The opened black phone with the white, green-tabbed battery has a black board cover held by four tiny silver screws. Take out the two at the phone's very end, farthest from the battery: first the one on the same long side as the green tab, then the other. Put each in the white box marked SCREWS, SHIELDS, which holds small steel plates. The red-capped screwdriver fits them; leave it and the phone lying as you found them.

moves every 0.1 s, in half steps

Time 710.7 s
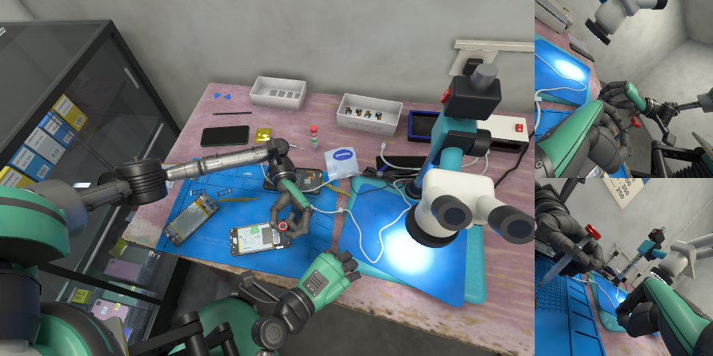C557 R517659292549579537555439556000t513540623i521548625m504550625r488551622l472553609e479638174 L486651303455514412411498545000t519462606i519446607m507455563r490457556l478459551e413622329

Ri500502500
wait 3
L502500499
hold
L503502498
hold
L502500499
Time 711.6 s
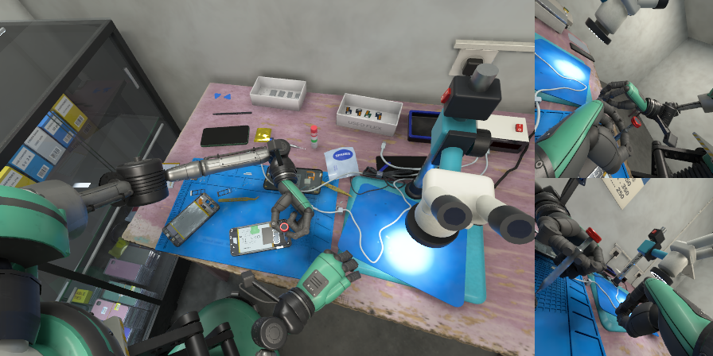C557 R517660292549579537555439556000t513540623i521548625m504550625r488551622l472553609e479638174 L487652303455514412411498545000t519462606i519446607m507455563r490457556l478459551e413622329

Ri501503500 L503500500
Ri501503500
L502500499
Ri500503500
Ri500503500
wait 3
L500500497
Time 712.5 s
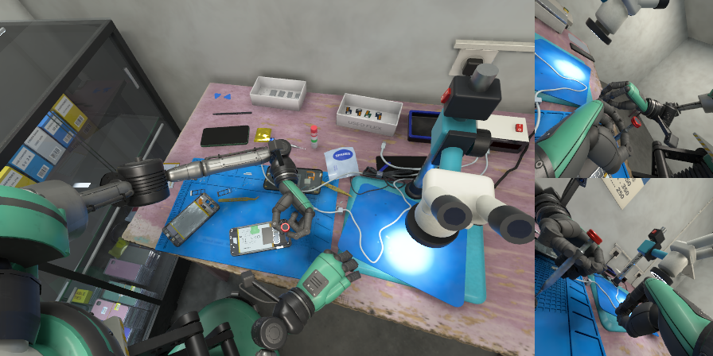C557 R517660292549579537555439556000t513540623i521548625m504550625r488551622l472553609e479638174 L487652303455514412411498545000t519462606i519446607m507455563r490457556l478459551e414622329

hold
L499502498t501485491
hold
L500502500
L500502500
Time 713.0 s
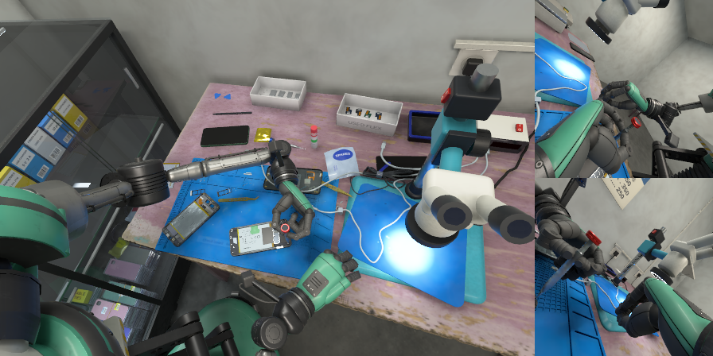C557 R517659292549579537555439556000t513540623i521548625m504550625r488551622l472553609e479638174 L487652303455514412411498545000t519462606i519446607m507455563r490457556l478459551e414622329

L497504500
L494504502
L492504506
L493504505
hold
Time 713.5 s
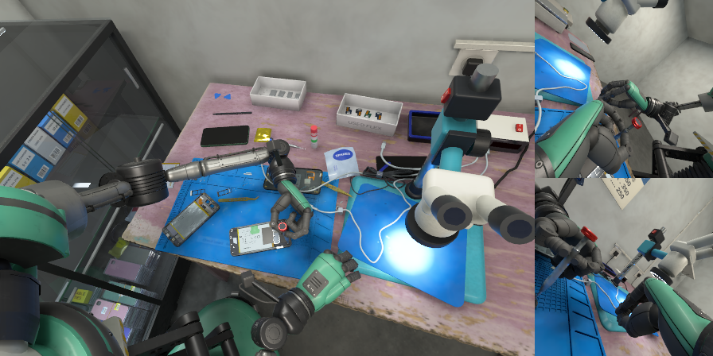C557 R517659292549579537555439556000t513540623i521548625m504550625r488551622l472553609e479638174 L486652303455514412411498545000t519462606i519446607m507455563r490457556l478459551e413622329

hold
L497506500500492500500
L497506500500484500500
Ri500502500 L498504501498478501500e454502508
L497504502498474501500
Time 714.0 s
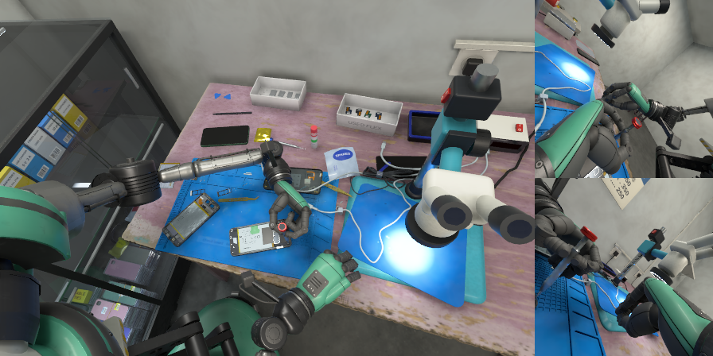C557 R517659292549579537555439556000t513540623i521548625m504550625r488551622l472553609e479638174 L487652303464514408407499536000t519462605i519446607m507455563r490457556l478459551e407623330

L497504502500470503500
L498504501501468502500
L498504501500470500500
L497504500498470501500
L498504501498468501500
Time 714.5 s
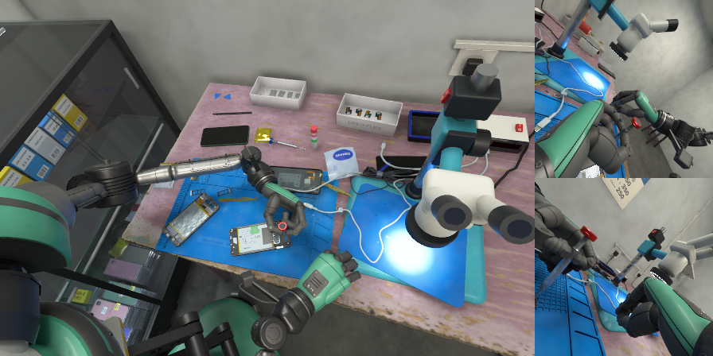C557 R517659292549579537555439556000t513540623i521548625m504550625r488551622l472553609e479638174 L487653303490514401400498510000t519462605i519446607m507455563r490457556l478459551e392623330

L498504501500468500500
L497504500500470500500
Ri501503500 L497504500500470500500
Ri501503500 L498504501497470500500
Ri501503500 L497504500497470500500
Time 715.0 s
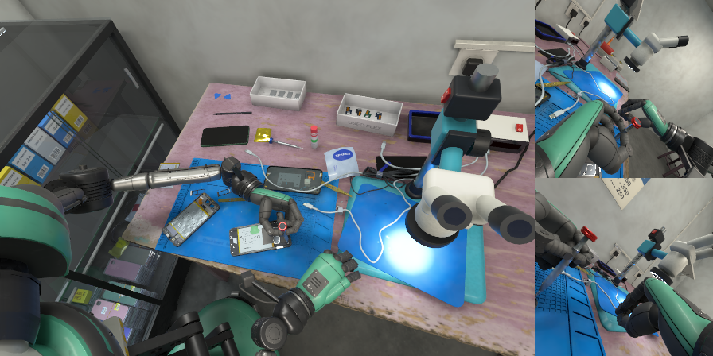C557 R517659292549579537555439556000t513540623i521548625m504550625r488551622l472553609e479638174 L488653304518514403402498481000t519462605i519446607m507455563r490457556l478459551e378623327

Ri500503500 L497504500500470500500e456496482
Ri500503500 L497504500500470500500
L499504498500470500500
L500504500498468501500
L498504501497468500500t500485492
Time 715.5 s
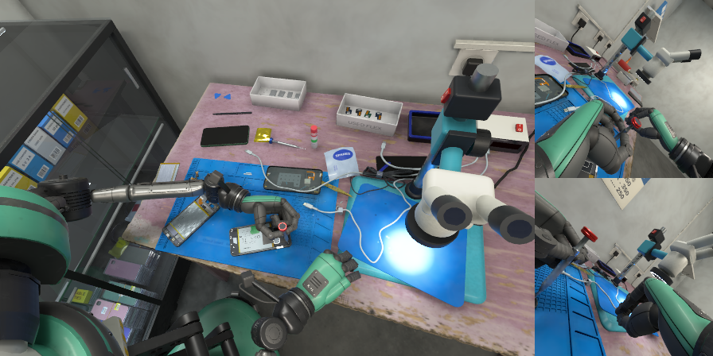C557 R517659292549579537555439556000t513540623i521548625m504550625r488551622l472553609e479638174 L489653304544514412411498455000t519462605i519446607m507455563r490457556l478459551e367623321

L497504500499470498500
L497504500500470500500
L498504501500470500500
L500504500500470500500
L500504500500468500500
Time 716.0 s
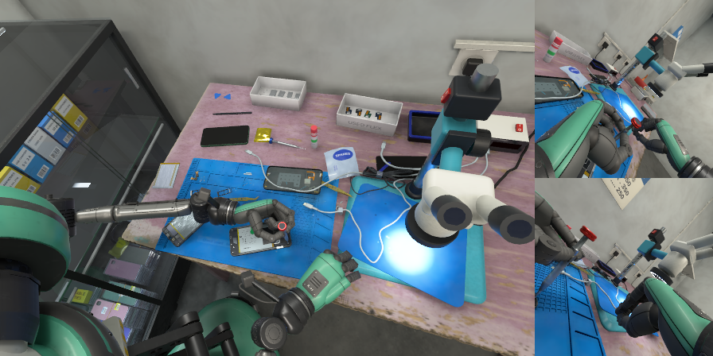C557 R517659292549579537555439556000t513540623i521548625m504550625r488551622l472553609e479638174 L489653304567514427426498432000t518462605i519446607m507455563r490457556l478459551e360626310

L498504501499468498500
L498504501499470498500
L499504498500470500500
L498504501498468501500
Ri500502500 L498504501498468501500
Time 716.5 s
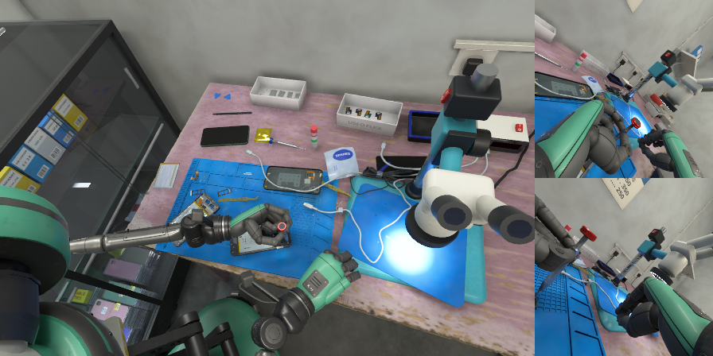C557 R517659292549579537555439556000t513540623i521548625m504550625r488551622l472553609e479638174 L490653305585514449448498414000t518462606i519446607m507455563r490457556l478459551e356631293

L498504501500470500500
L498506501500470500500
L498504501500470500500
L500504500500474500500
L498506501500480500500
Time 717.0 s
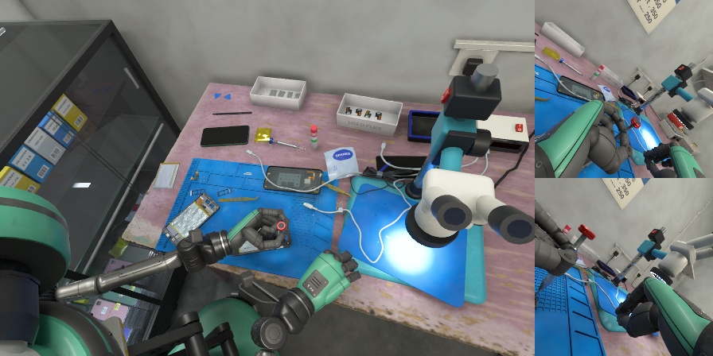C557 R517659292549579537555439556000t513540623i521548625m504550625r488551622l472553609e479638174 L490653306595514471470498404000t518462606i519446607m507455563r490457556l478459551e360634267

L498506501500488500500
Ri501503500
Ri501503500
hold
Ri500503500
Ri500503500 L501502502
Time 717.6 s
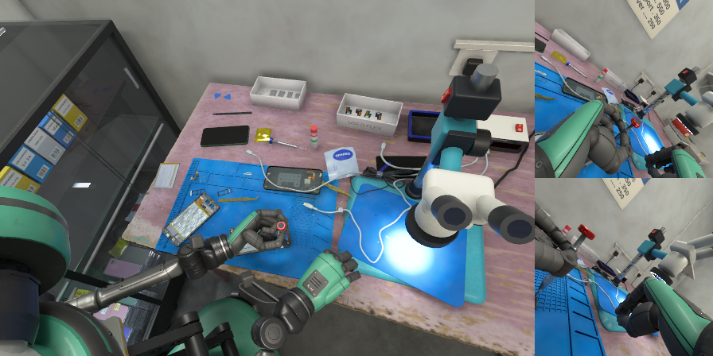C557 R517659292549579537555439556000t513540623i521548625m504550625r488551622l472553609e479638174 L490653306596514477477499403000t518462606i519446607m507455563r490457556l478459551e363634260

L501498502
L500494503
L498492501
L499488498500508500500
L500488500500518500500
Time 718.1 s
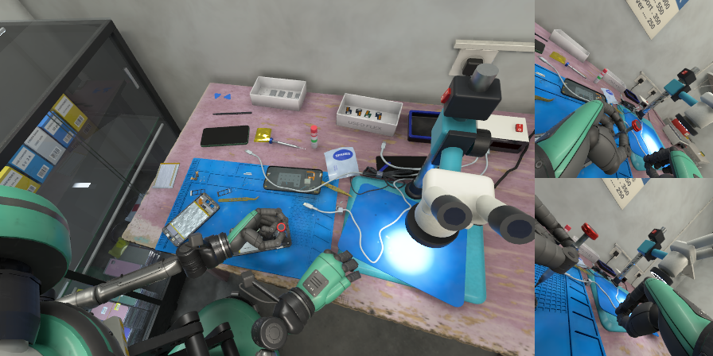C557 R517659292549579537555439556000t513540623i521548625m504550625r488551622l472553609e479638174 L490652306596514475475499403000t516462605i519446607m507455563r490457556l478459551e360634266

L501490502499528498500
L501492502500534500500
L500496500500536500500
L500498500500538500500
L501498502500538500500
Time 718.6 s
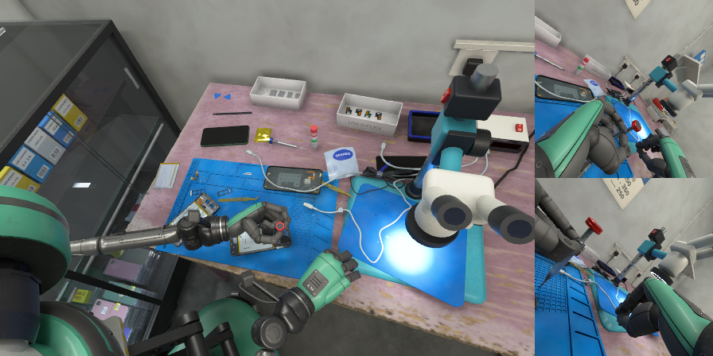C557 R517659292549579537555439556000t513540623i521548625m504550625r488551622l472553609e479638174 L490650305584513447447498415000t516462605i519446607m507455563r490457556l478459551e355629296

L501500502501536502500e510470591
L500500500501536502500
L500500500501536502500e522480563
L501500502500538500500t504485492
Ri500502500 L500500500500538500500
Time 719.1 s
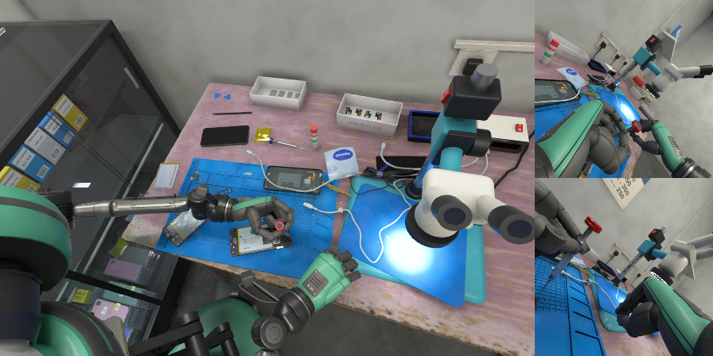C557 R517660292549579537555439556000t513540623i521548625m504550625r488551622l472553609e479638174 L489650304561514422421498439000t516462606i519446607m507455563r490457556l478459551e361623316

L500498500501536502500
L500500500501536502500
L501500502501536502500
L501500502501536502500e547492536
L501498502500536500500
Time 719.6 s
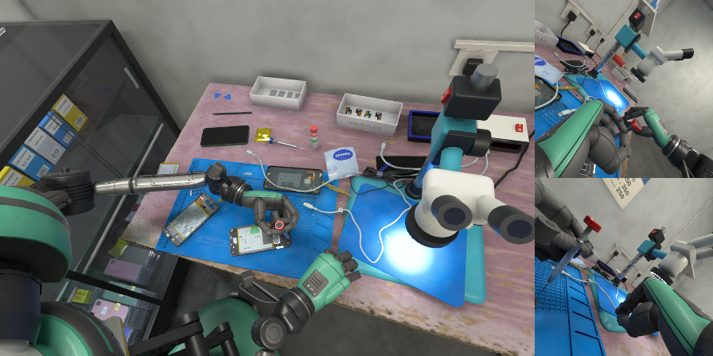C557 R517659292549579537555439556000t513540623i521548625m504550625r488551622l472553609e479638174 L488650304530514406405498469000t517462606i519446607m507455563r490457556l478459551e372621326

L501498502500536500500
Ri501503500 L500500500501538502500
Ri501503500 L500500500501538502500
L502498499500536500500
Ri500503500 L502498499500536500500
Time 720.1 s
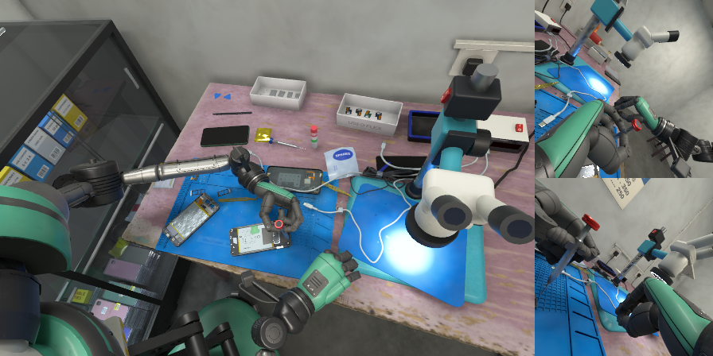C557 R517660292549579537555439556000t513540623i521548625m504550625r488551622l472553609e479638174 L487649304496513401400498503000t517462606i519446607m507455563r490457556l478459551e387622330

L502498499501536502500
L502500499501536502500
L502500499500538500500
L500498497500536500500
L499500498503528500500
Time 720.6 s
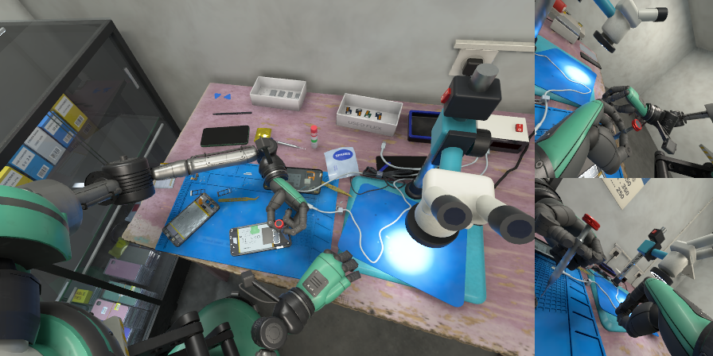C557 R517660292549579537556439556000t513540623i521548625m504550625r488551622l472553609e479638174 L486649304463513408407498537000t517462606i519446607m507455563r490457556l478459551e406622331

L499504498502520499500
L500506500500510500500
L500508500
L500506500
L500504500
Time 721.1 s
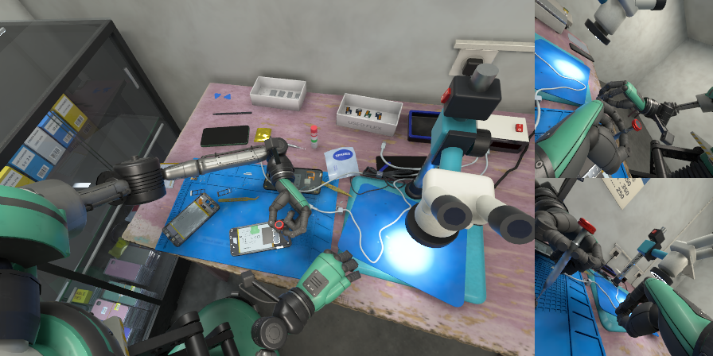C557 R517659292549579537555439556000t513540623i521548625m504550625r488551622l472553609e479638174 L485651304455513412411498545000t517462606i519446607m507455563r490457556l478459551e412622330

hold
hold
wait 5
L498500501
L497500502
L497502502
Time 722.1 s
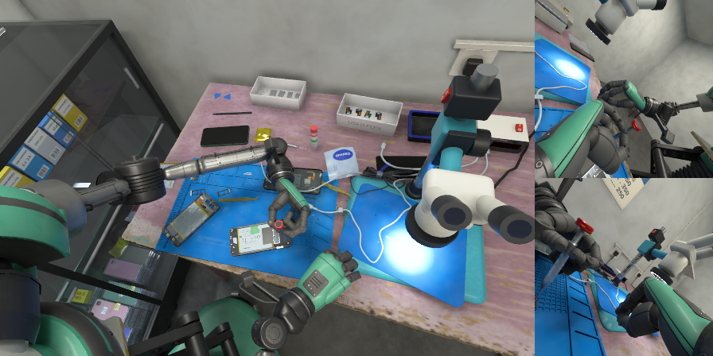C557 R517660292549579537555439556000t513540623i521548625m504550625r488551622l472553609e479638174 L485651304455513412411498545000t517462606i519446607m507455563r490457556l478459551e412622330

hold
hold
L498500501
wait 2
Ri500502500
Lt504485491
hold
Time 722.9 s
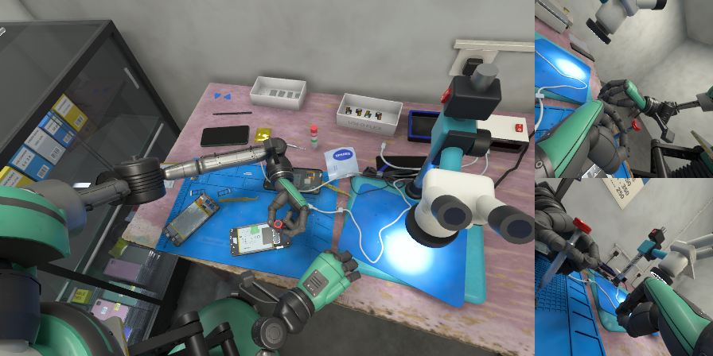C557 R517660292549579537555439556000t513540623i521548625m504550625r488551622l472553609e479638174 L485652304455513412411498545000t517462606i519446607m507455563r490457556l478459551e412622330

hold
hold
hold
L498500501
hold
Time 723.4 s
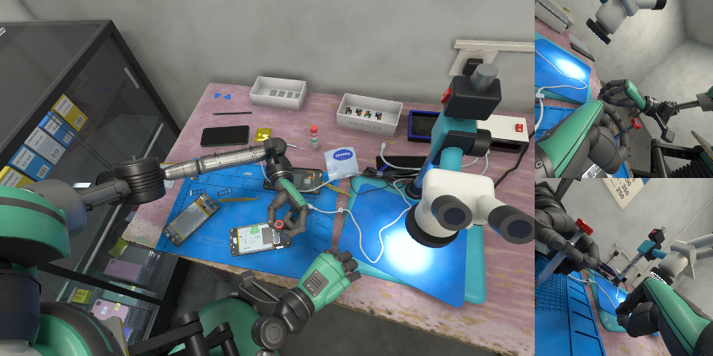C557 R517660292549579537555439556000t513540623i521548625m504550625r488551622l472553609e479638174 L485652305455514412411498545000t518462606i519446607m507455563r490457556l478459551e412622330

L500504500
L500506500
L502506499
L502504499
L502504496
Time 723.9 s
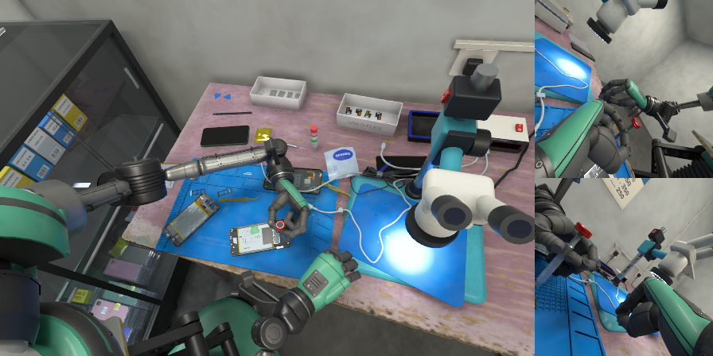C557 R517659292549579537555439556000t513540623i521548625m504550625r488551622l472553609e479638174 L485653304455514412411498545000t519462606i519446607m507455563r490457556l478459551e412622329

L504502495
Ri501503500 L504502495
Ri501503500 L504502495
Ri501503500
Ri500503500 L502502499
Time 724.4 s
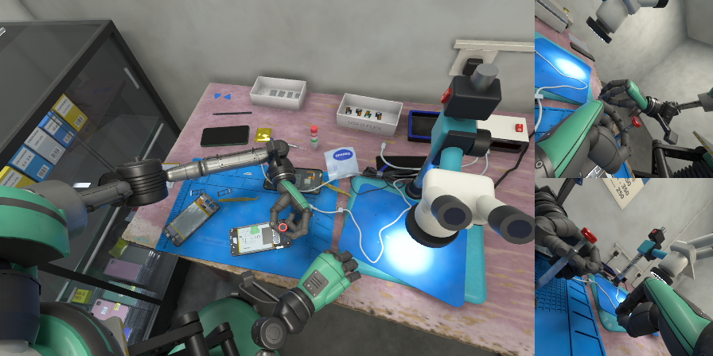C557 R517660292549579537555439556000t513540623i522548625m504550625r488551622l472553609e479638174 L486653304455514412411498545000t520462606i519446607m507455563r490457556l478459551e413622329

hold
hold
L499498498
L499496498
L500492500
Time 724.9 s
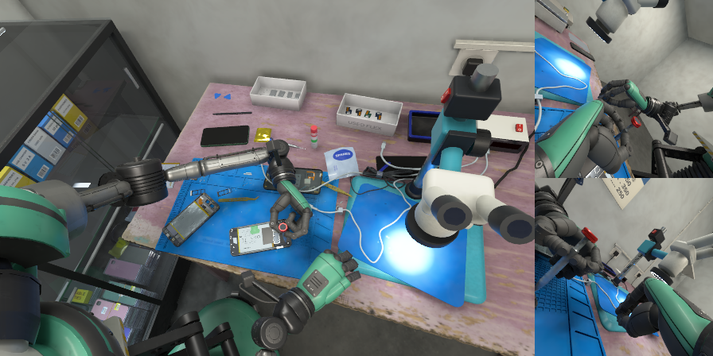C557 R517660292549579537555439556000t513540623i521548625m504550625r488551622l472553609e479638174 L486653303455514412411498545000t519462606i519446607m507455563r490457556l478459551e413622329

L500490500
L503494498
L505498497e503494505
Ri501502500 L505498497
L504500499
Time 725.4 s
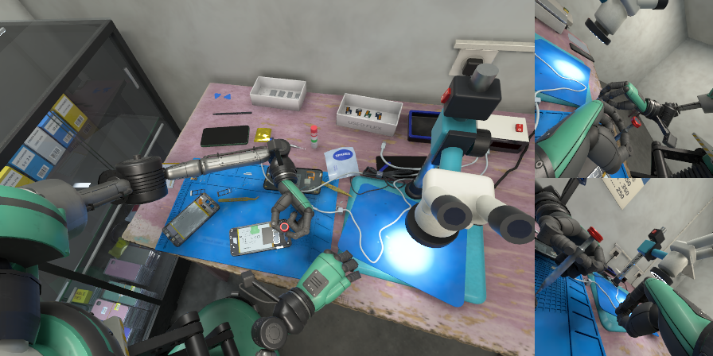C557 R517660292549579537555439556000t513540623i521548625m504550625r488551622l472553609e479638174 L487651303455513412411498545000t519462606i519446607m507455563r490457556l478459551e413621330

hold
Ri500503500
Ri500503500
Ri500503500
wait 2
L499500498
hold
L499502498
L500504500
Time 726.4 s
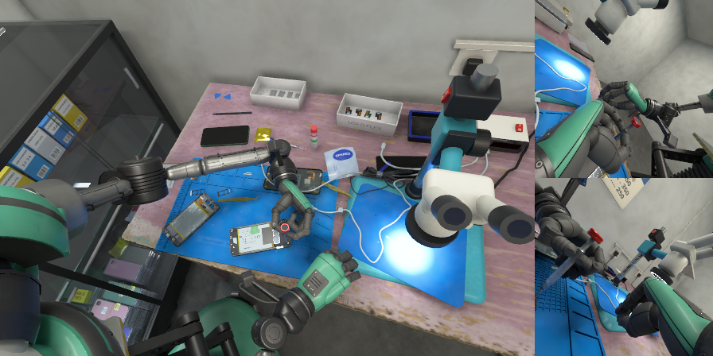C557 R517659292549579537555439556000t513540623i521548625m504550625r488551622l472553609e479638174 L487652303455514412411498545000t519462606i519446607m507455563r490457556l478459551e413621330

hold
L500502500
hold
L498502501
L495504503
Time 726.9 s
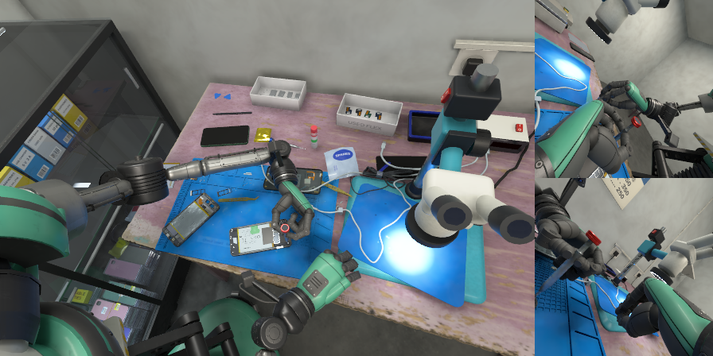C557 R517659292549579537555439556000t513540623i521548625m504550625r488551622l472553609e479638174 L487652303455514412411498545000t519462606i519446607m507455563r490457556l478459551e414621329

L492504503
L494504502
Ri500502500 Lt500485492
hold
hold
L498506501500492500500
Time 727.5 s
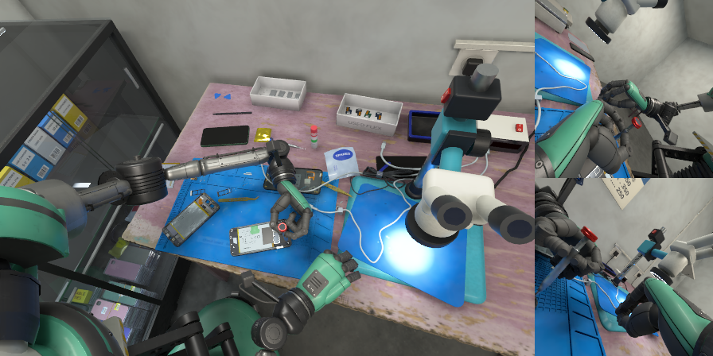C557 R517659292549579537555439556000t513540623i521548625m504550625r488551622l472553609e479638174 L486652303455514412411498545000t519462606i519446607m507455563r490457556l478459551e413622330

L498506501500484500500
L497504502501478502500
Ri501503500 L498504501501472502500
Ri501503500 L498504501498470501500
L498504501498470501500
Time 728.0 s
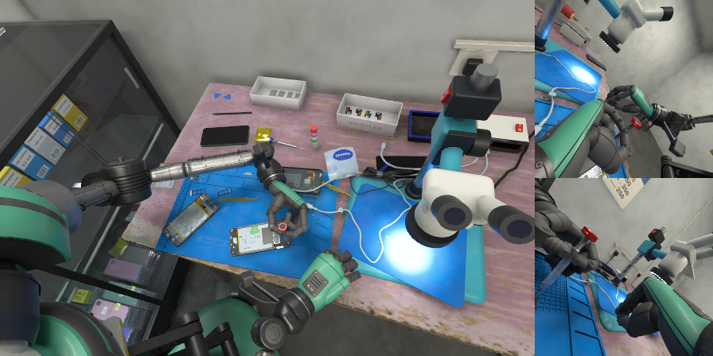C557 R517659292549579537555439556000t513540623i521548625m504550625r488551622l472553609e479638174 L487652303474514404403498526000t519462606i519446607m507455563r490457556l478459551e401623330

Ri500503500 L498504501500470500500
L498504501500470500500
L497506502498468501500
L498506501498468501500
L497504500500470500500e448496492
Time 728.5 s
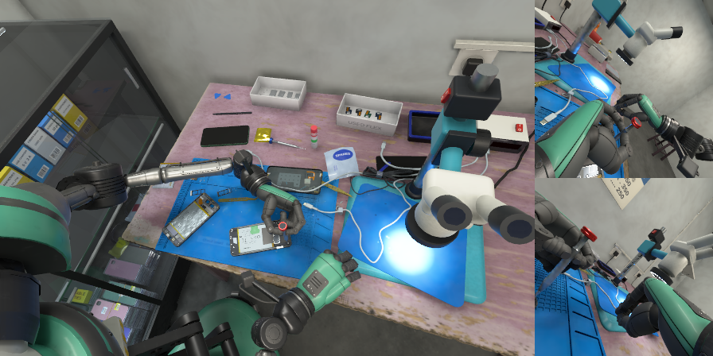C557 R517659292549579537555439556000t513540623i521548625m504550625r488551622l472553609e479638174 L488653303502514401400498498000t519462606i519446607m507455563r490457556l478459551e386623329

L497504500500470500500
L498504501499470498500
L498504501499470498500
L497504500498468501500
L497504500498468501500
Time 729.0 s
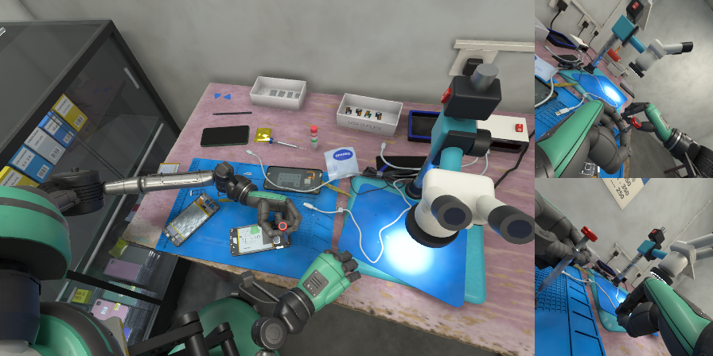C557 R517659292549579537555439556000t513540623i521548625m504550625r488551622l472553609e479638174 L488653304529514405404498470000t519462606i519446607m507455563r490457556l478459551e373623325

L497504500500470500500e462500478
L500504500500470500500
L498504501500470500500
L497504500499470498500
L497504500499470498500
